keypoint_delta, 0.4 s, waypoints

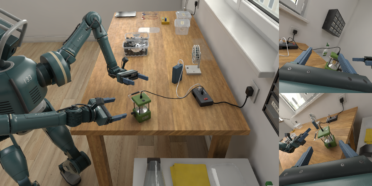R -114 622 727, 71 35 61, 55 28 -79, 86. L -21 628 942, 68 -17 -71, -73 -18 -66, 86. Camera 761, -2 60 80, 100 3 0

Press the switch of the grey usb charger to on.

R500500500500500500500500500 L504497503511487508504496513
